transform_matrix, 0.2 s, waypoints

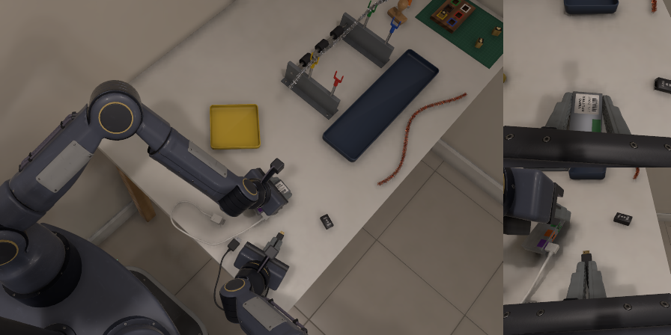R 450 -214 39, 79 12 -60, 15 -99 0, 4. L 576 -134 32, 63 -15 -76, -23 -97 0, 41. Camera 146 -309 1158, 35 22 -91, 63 -77 6
right matrix: 0.597 0.149 0.788 0.450 0.088 -0.989 0.121 -0.214 0.797 -0.003 -0.603 0.039; gripper: 0.004
left matrix: 0.743 -0.228 0.629 0.576 -0.174 -0.974 -0.147 -0.134 0.646 0.000 -0.764 0.032; gripper: 0.041

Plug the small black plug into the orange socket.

right matrix: 0.570 0.308 0.762 0.482 0.184 -0.951 0.247 -0.200 0.801 -0.001 -0.599 0.092; gripper: 0.000
left matrix: 0.746 -0.228 0.626 0.579 -0.174 -0.974 -0.148 -0.121 0.643 0.001 -0.766 0.076; gripper: 0.032
